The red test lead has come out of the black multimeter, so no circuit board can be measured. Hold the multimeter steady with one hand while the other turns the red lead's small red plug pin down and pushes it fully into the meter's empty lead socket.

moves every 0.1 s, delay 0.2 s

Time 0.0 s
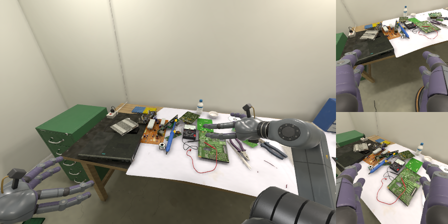C531 R564588374461546580588494546151t522413676i522587676m478587676r478413676e588633246 L414606320537548579587511452152t522588676i522412676m478412676r478588676e400629178

hold
R500502500 L500502500
R500506500e500506500 L500506500e500506500
R500512500e501513501 L500512500e500513501
R500518500e500518501 L500518500e500519500
R500522500e498521498 L500522500e501520499
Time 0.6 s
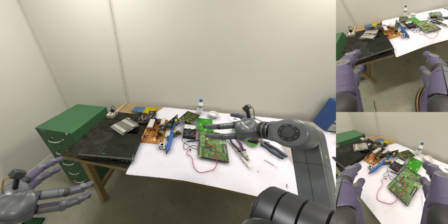C531 R564589374461546580588494546151t522413676i522587676m478587676r478413676e587633246 L414606320537548579587511452152t522588676i522412676m478412676r478588676e401629178

R500525500e497521496 L500525500e502521498
R500523500e499520498 L500523500e501520499
R500520500e500520500 L500520500e500520500
R500519500e500520501 L500519500e500520500
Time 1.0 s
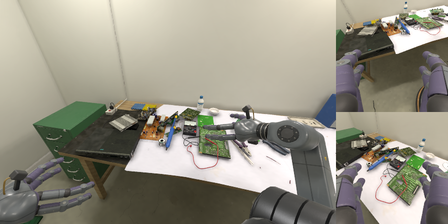C531 R564590374461546580588494546151t522413676i522587676m478587676r478413676e586633245 L414608320537548579587511452152t522588676i522412676m478412676r478588676e401629177

R500520500e500520500 L500519500e500520500
R500520500e500520500 L500520500e500520500
R500520500e500520500 L500520500e500520500
R500520500e501520500 L500520500e500520500
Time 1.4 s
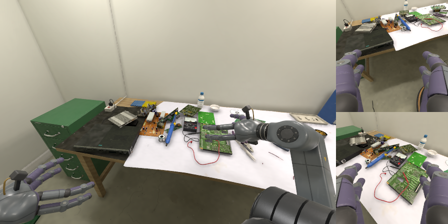C531 R564590374461546580588494546151t522413676i522587676m478587676r478413676e586633245 L414608320537548579587511452152t522588676i522412676m478412676r478588676e401629177

R500519500e501520501 L500519500e499520500
R500519500e501520501 L500519500e499520500
R500519500e501520500 L500519500e500520500
R500519500e500520500 L500519500e500520500
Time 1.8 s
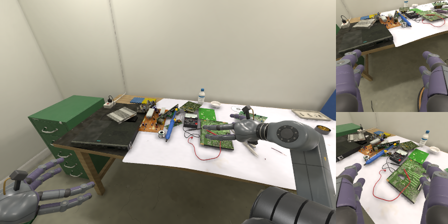C531 R564590374461546580588494546151t522413676i522587676m478587676r478413676e586633245 L414607320537548579587511452152t522588676i522412676m478412676r478588676e401629177

R500519499e500520500 L500519500e500519500
R500517499e502519502 L500517500e499519501
R500512500e505518506 L500512499e497518503
R500506501e504510505 L500506499e498510502
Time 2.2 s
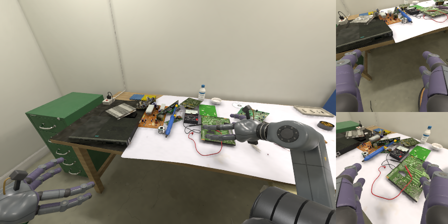C531 R564590373461546580588495546151t522413676i522587676m478587676r478413676e587633245 L414607320537548579587511452152t522588676i522412676m478412676r478588676e401629178

hold
L500500500
hold
hold
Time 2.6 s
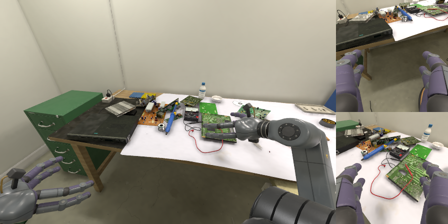C531 R564588374461546580588494546151t522413676i522587676m478587676r478413676e588633247 L414606320537548579587511452152t522588676i522412676m478412676r478588676e400629178

hold
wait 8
R499498505499501500500t500502500i500499500m500499500r500501500 L508499505t500498500i500502500m500502500r500498500
R498497511497502500500t500510500i500490500m500490500r500510500 L516497510t500490500i500510500m500510500r500490500
R497496516496503500500t500512500i500488500m500488500r500512500 L521496514499501500500t500488500i500512500m500512500r500488500
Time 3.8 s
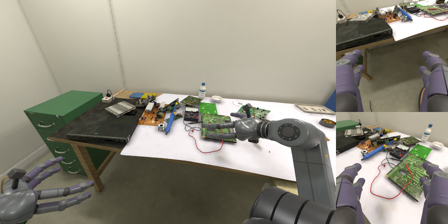C531 R564588375462547580589495546151t522413676i522587676m478587676r478413676e589633248 L415606321537548579587511452152t522587676i522413676m478413676r478587676e400629179

R496495517496503499500t500510500i500489500m500489500r500511500 L525496515t500490500i500511500m500511500r500489500
R495495519496504499500t500504501i500495501m500495501r500505501 L529495517500501499500t500493500i500511500m500511500r500489500e498504524
R495495521496505500500t500518503i500469503m500469503r500531503 L533494520500501499500t500495500i500511500m500511500r500489500e501507530
R495494524495505500500t500499499i500498499m500498499r500502499 L536494523499501500500t500495500i500511500m500511500r500489500e501506535
